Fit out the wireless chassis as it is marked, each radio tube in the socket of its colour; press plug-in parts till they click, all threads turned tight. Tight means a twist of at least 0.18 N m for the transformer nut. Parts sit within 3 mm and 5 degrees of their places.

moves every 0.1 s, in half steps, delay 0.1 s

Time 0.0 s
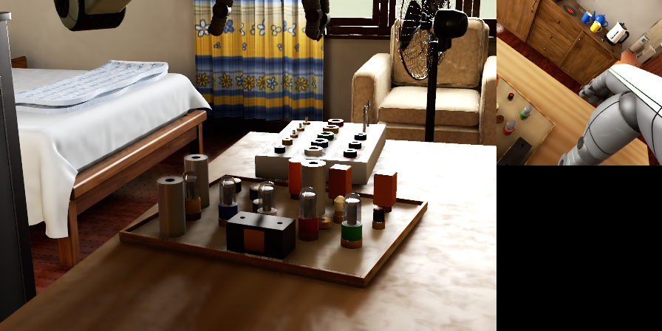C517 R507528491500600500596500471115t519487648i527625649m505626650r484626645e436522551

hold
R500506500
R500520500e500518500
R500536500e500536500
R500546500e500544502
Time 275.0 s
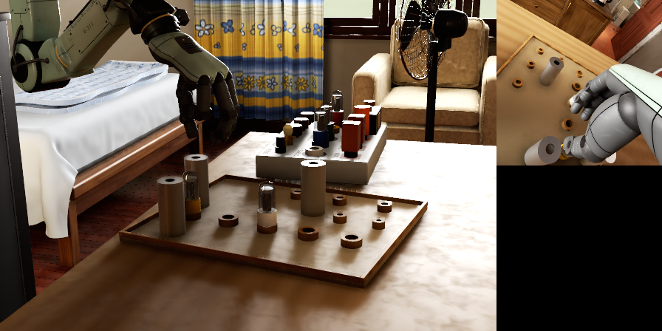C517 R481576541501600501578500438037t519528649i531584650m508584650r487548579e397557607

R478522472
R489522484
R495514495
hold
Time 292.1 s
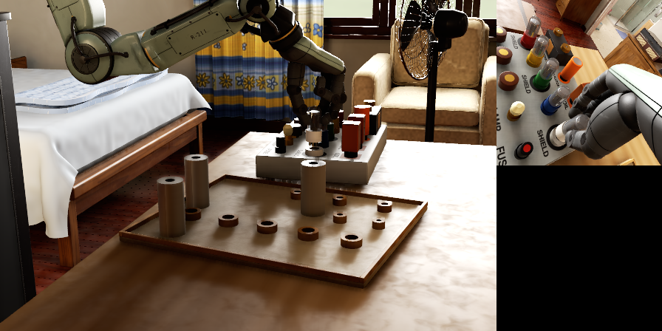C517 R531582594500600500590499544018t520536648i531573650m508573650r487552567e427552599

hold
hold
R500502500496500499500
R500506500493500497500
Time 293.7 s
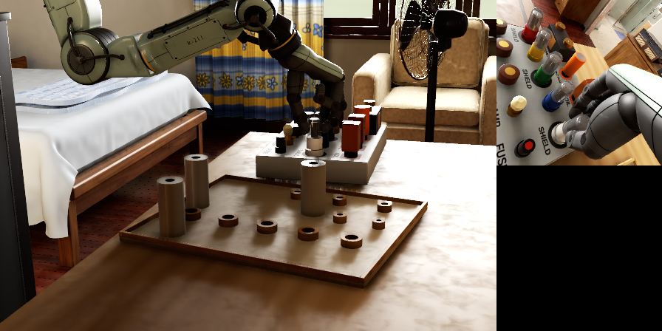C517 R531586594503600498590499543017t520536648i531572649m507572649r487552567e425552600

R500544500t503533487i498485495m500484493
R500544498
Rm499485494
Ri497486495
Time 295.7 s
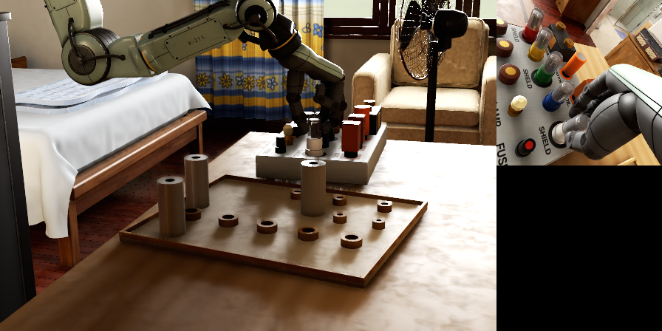C517 R531586594502600498590499544021t520534648i531574650m507573650r487552567e425552600

R500504500t500498500i500503500m500503500
Rt500494501i500508500m500509500r500498503
R500500500t499492501i500508500m500509500r500497507
R500486500t499496501m501506500r500497508
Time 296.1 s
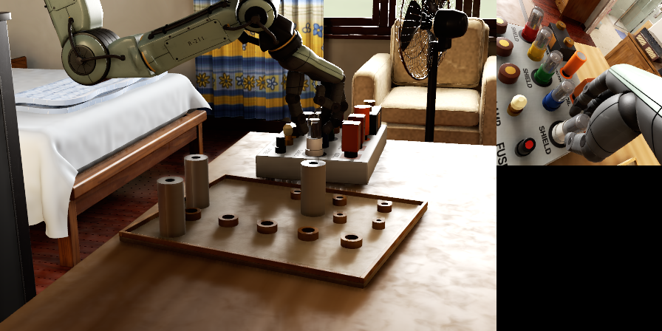C517 R531586594502600498590499544027t520532648i531578650m507578650r487552568e425552600

R500466500t499500500r500499507
R499448496r500499505
R497442486500502500500t500499500i500501500m500501500
R497450466500510500500t500496500i500504500m500505500r500500502
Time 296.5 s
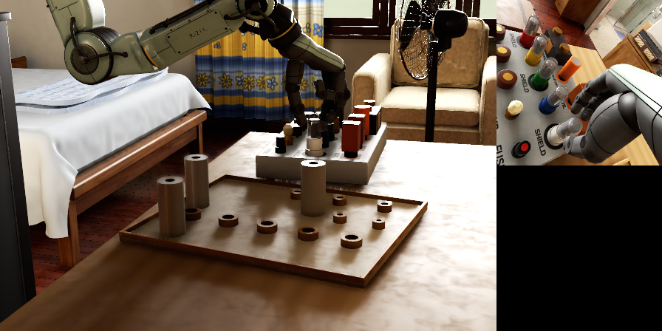C517 R531579593502600497590499543036t519528649i531584650m508584650r487549578e427552599

R497464445500522500500t500494500i500506500m500506500
R496480438502528502500m500505500
R494492438502532502500
R494498440500534500500
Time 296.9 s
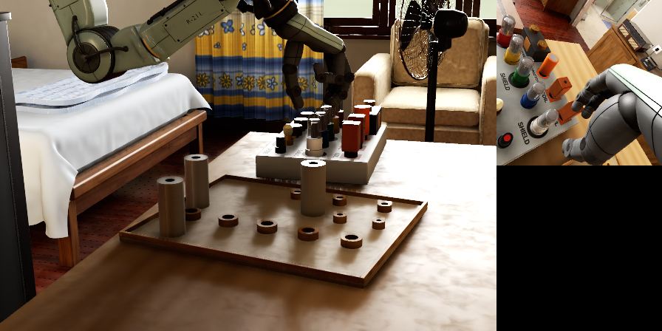C517 R530571583502600498595499530047t519523649i531589650m508589650r487549579e429551596

R494502440500534500500
R496504438500534500500
R496506438500534500500
R496508440500532502500
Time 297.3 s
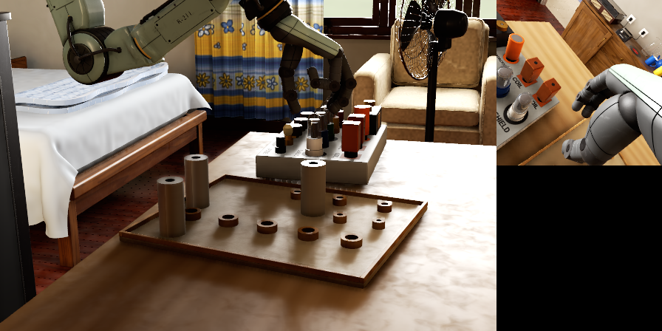C517 R529571569501600499600499504049t519522649i531590650m508590650r487549579e427551595

R496508440500532500500
R496508440498534500500
R494510440498534500500
R494510440500534500500
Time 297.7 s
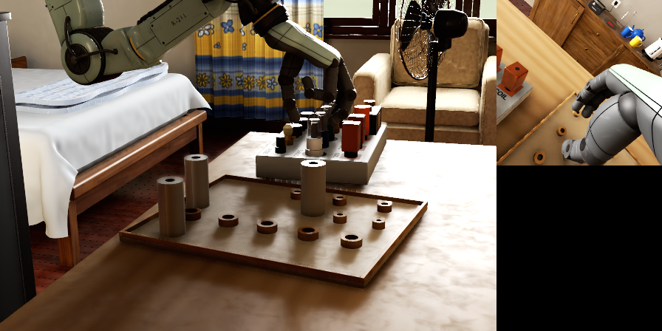C517 R528573556500600499598500478049t519522649i531590650m508590650r487549579e427551593

R494514440500532500500
R497516445500526500500
R497516454500518500500
R498518468498508500500
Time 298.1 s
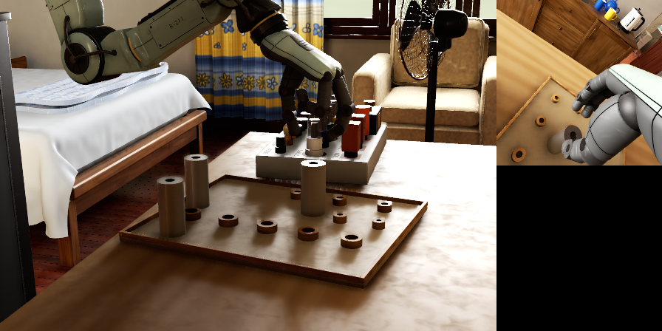C517 R527576543500600500590500456049t519522649i531590650m508590650r487549579e428550590

R499520486498502500500
R499512496
hold
hold
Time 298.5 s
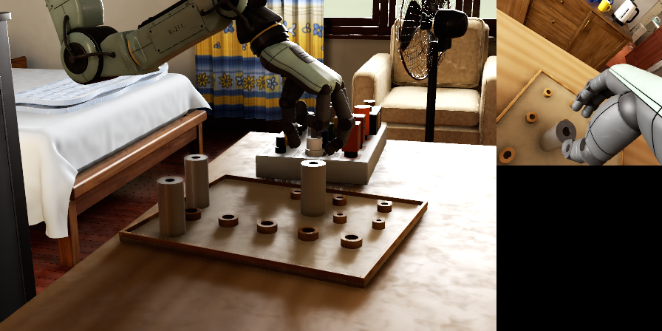C517 R526579538500600500588500452049t519522649i531590650m508590650r487549579e428550590

R500516500
R500530500
R498540500
R500542500t500503500i500498500m500498500
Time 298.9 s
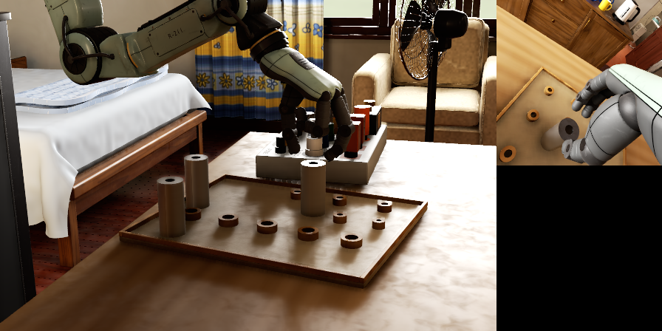C517 R526583538500600500588500453049t519522649i531590650m508590650r487549579e427550590

R500536500t500506500i500495500m500495500
R500528500m500495500
R498516500t500504500i500495500m500495500
Rt500504500i500495500m500495500
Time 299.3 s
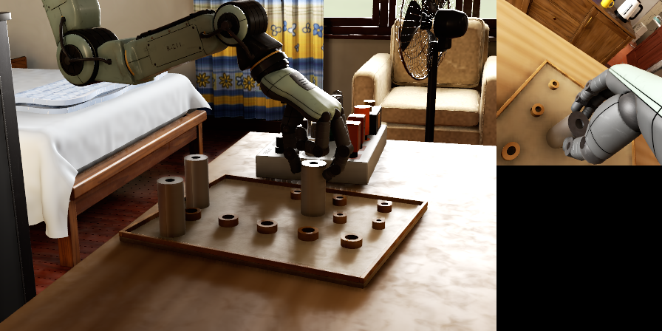C517 R526591538500600500588500453040t519527649i531586650m508586650r487549579e425551591

Rt500504500i500495500m500495500
Rt500501500i500499500m500499500
Rt501508498i499497499m500497499r500500499
Rt501515496i499494498m500494497r500500496
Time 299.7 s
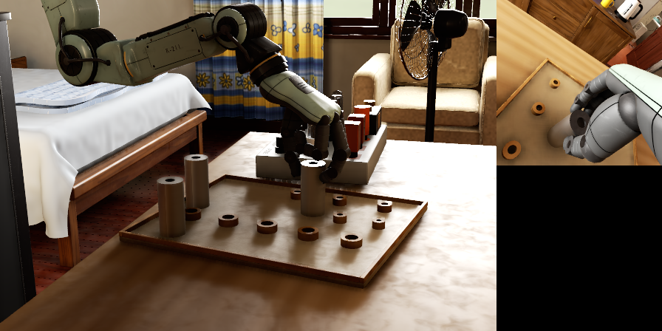C517 R526591538500600500588500453036t519528649i531582650m508582650r487549579e425551591

R500496502t502520495i499491498m500492497
R500480502t501518496r500500496
R501460504t501518496i498490498m499491497r500500497
R505442513r500500497
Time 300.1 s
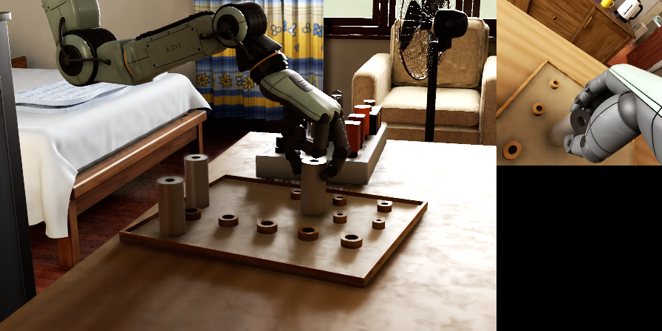C517 R526590538500600500588500453033t520530648i531582650m508582650r487549575e425551591

R505432526500498500500r500501497
R509426547500492500500
R514428569500486500500r500501497
R517438584500484500500
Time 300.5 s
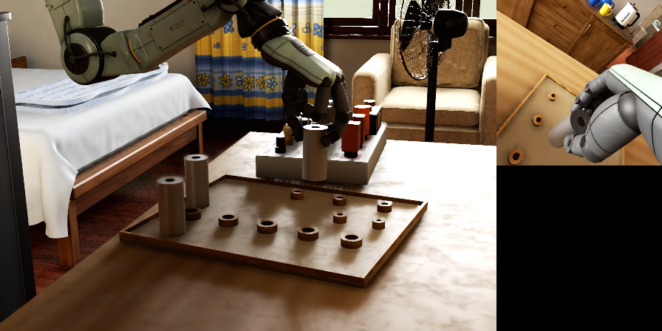C517 R527575544500600499589499455033t520530648i530582650m507582650r487549571e428550591

R516448593502482502500r500501497
R517458598502480502500
R520466600502478500500
R520470602502478500500
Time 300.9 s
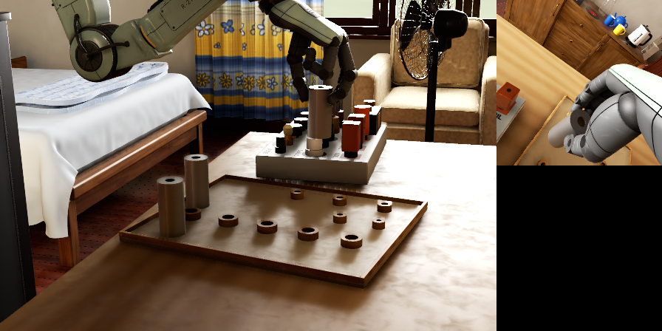C517 R531563564500600499594499467033t520530648i530582650m507582650r487551568e431550595

R519472604500478502500
R519474604500478502500
R520474602502478500500
R520476602502478500500
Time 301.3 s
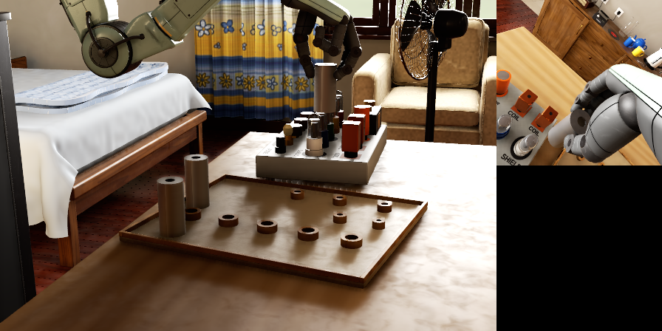C517 R535557587500600499599500483033t520530648i530582650m507582650r487551568e435549601

R518476602502478500500
R520476602502478500500
R519480604502478500500
R519484604502478500500t500518495r500501499
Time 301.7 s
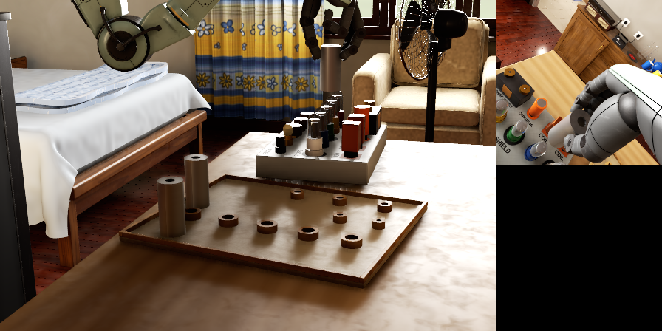C517 R540552610500600499600500500033t520530648i530582650m507582650r487551568e441546607

R519488604500480500500
R520490602500480500500
R518498600502478500500
R516510593502480500500
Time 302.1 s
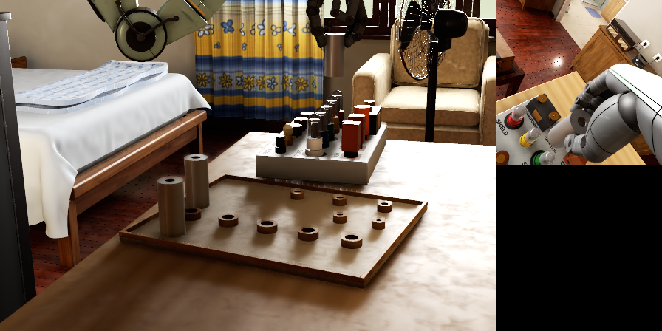C517 R544549633500600499599500516033t519530648i530582650m507582650r487552567e447543615

R515522578502484500500
R511532557502490500500
R507540535
R503540516
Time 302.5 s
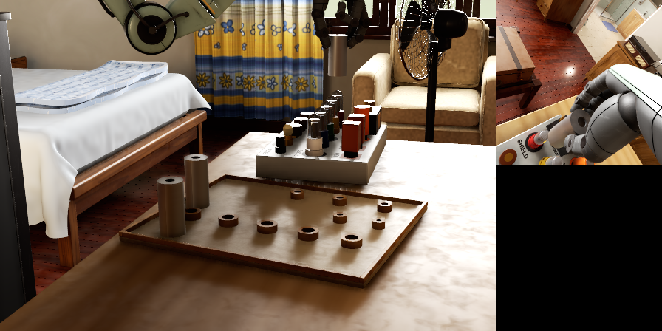C517 R548553651500600499596501528033t519530648i530582650m507582650r487552567e449541621

R501532504
R500518500
hold
hold
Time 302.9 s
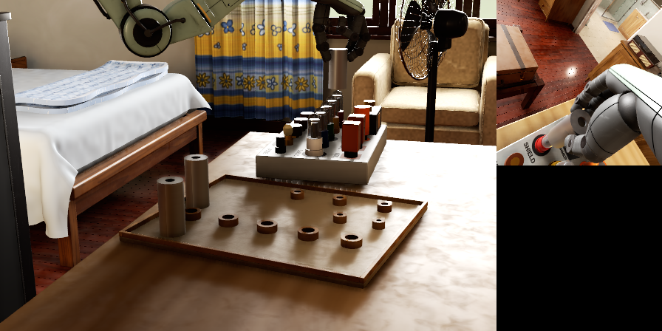C517 R548560653500600500596500528033t519530648i530582650m507582650r487552567e447542621

hold
R498512498502500498500
R496526499504500497500
R496536499
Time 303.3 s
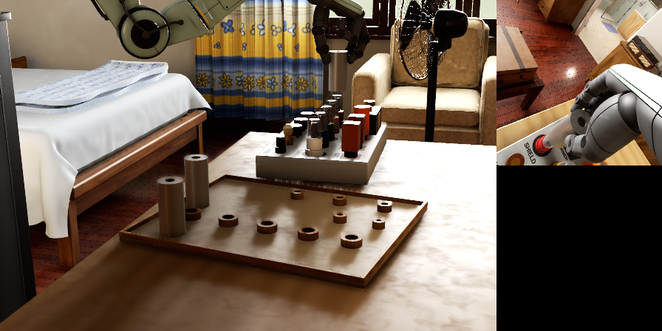C517 R548562653501600501596499528033t519530648i530582650m507582650r487552567e446543621

R500540500502500500500
R500544500
R500544500
R500542500
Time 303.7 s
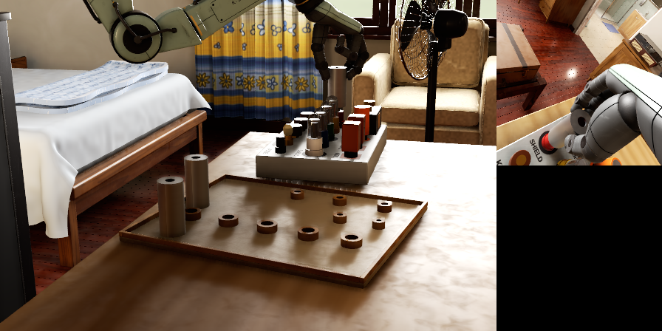C517 R548571653501600502596499528033t519530648i530582650m507582650r487552567e442545620

R500538500
R498530500
R498522500
R500512500
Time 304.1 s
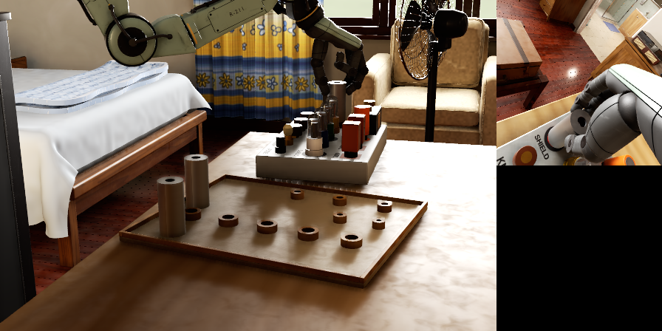C517 R548579654501600502596499528033t519530648i530582650m507582650r487552567e440546619

hold
hold
R500506498
R500514500
R500510500
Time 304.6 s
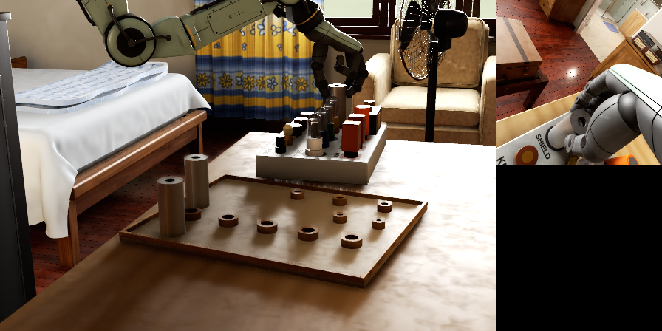C517 R548581653501600502596498528033t519530648i530582650m507582650r487552567e439547619

hold
hold
Rt500509498i500495499m500496499
R500502500t500500501i500499500m500499500
R500500500t500499500i500501500m500501500
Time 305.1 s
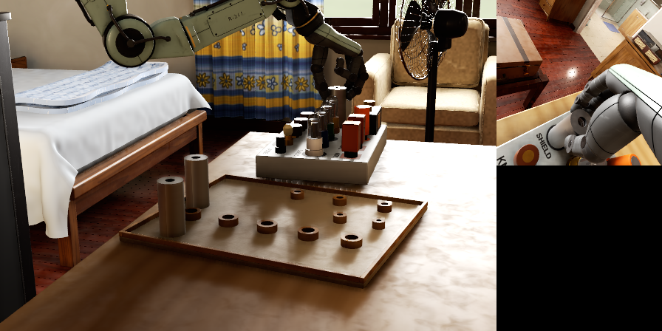C517 R548582653501600502596498528033t518530648i531582650m507582650r487552567e439547619

hold
R500498500t500500499i500501500m500501500
R500494500i500502500m500501500
R500478500t500496500i500506500m500505500r500500501
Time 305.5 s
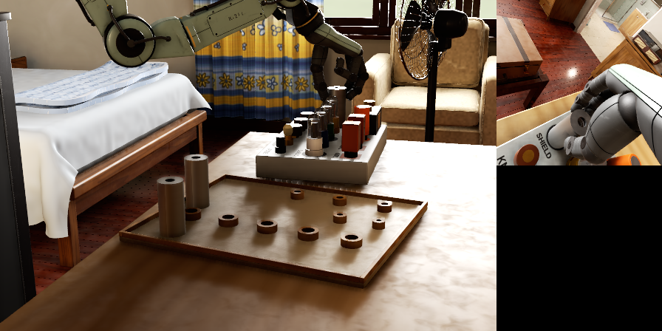C517 R548581653501600502596499528037t518528648i531584650m507583650r487552567e439547619

R500460498t501494500i500506500m500506500r500498506
R491446485t501496501r500497508
R480440471500502500500t501499500i500500499m501501500r500497508
R465448448500510500500t500499500i500501500m501501500r500499506
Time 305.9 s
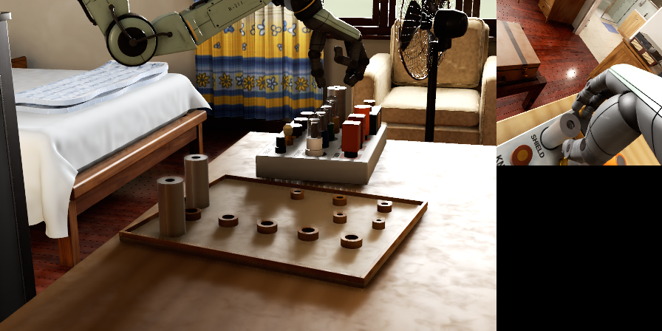C517 R546572651501600502596498528048t519523649i531590650m507589650r487549574e440546619

R451462426500518502500i500501500r500500504
R443478416498522502500t500499500
R440488412498524502500r500500502
R439496410498524502500r500500501
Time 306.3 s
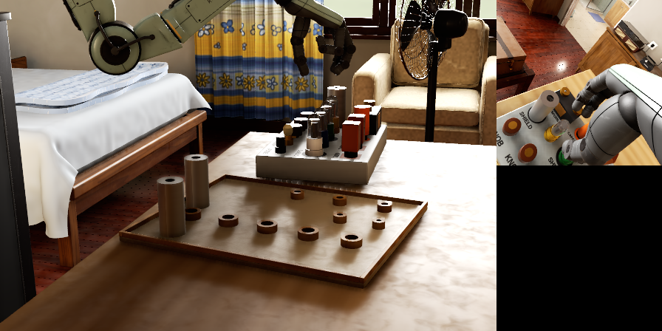C517 R535564635502600502599498515049t519522648i531590650m508590650r487548579e433550614

R439502410498524502500
R439506410498524502500
R439510410498524502500
R439512410498524502500
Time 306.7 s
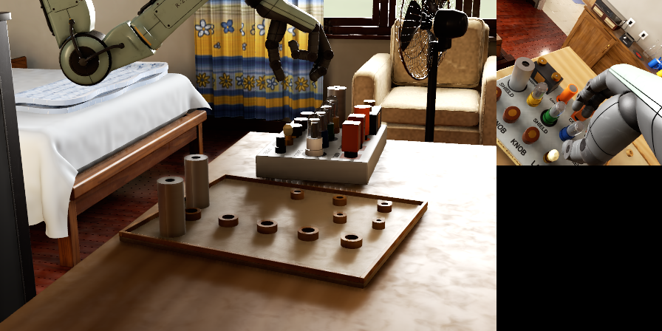C517 R522565616502600502600498496049t519522648i531590650m508590650r487548580e420554609

R439514410498524502500
R440514412498524502500
R440516412498524500500
R440516412498524500500
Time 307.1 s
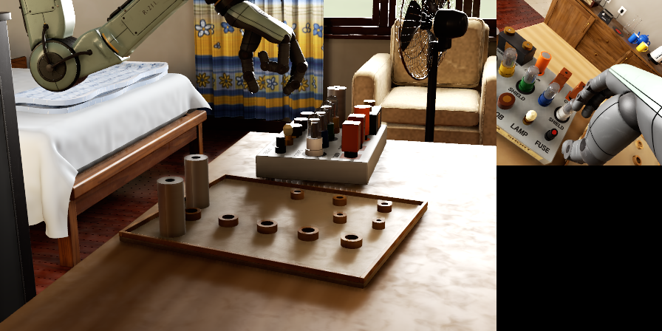C517 R509567596502600501598499478049t519522648i531590650m508590650r487548580e407556607

R440516412498524502500
R441516410498524502500
R441518410498522502500
R440518412496522503500
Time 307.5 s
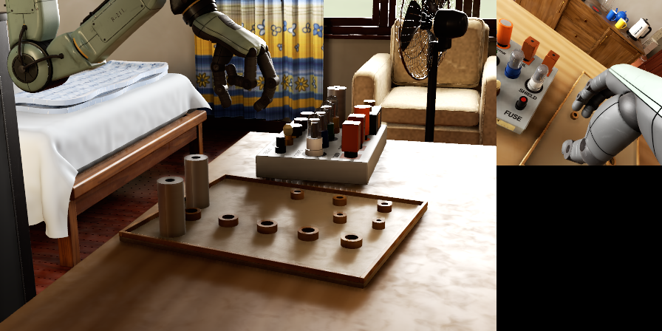C517 R495570576502600501592499461049t519522648i531590650m508590650r487548580e396557608

R443518416496524501500
R448518423498522500500
R452518430498518502500
R459518439498514502500
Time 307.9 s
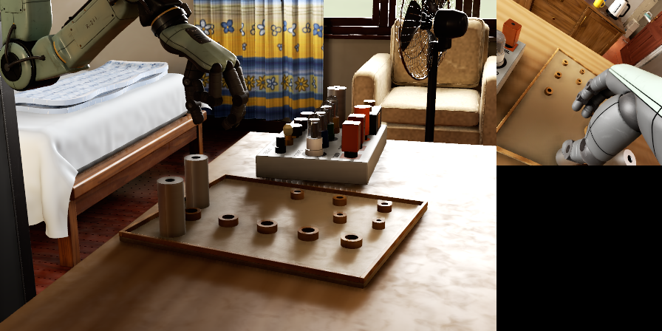C517 R483574559501600501585499447049t519522648i531590650m508590650r487548580e391557612

R468516451498512500500
R480520469
R489522484
R495514493
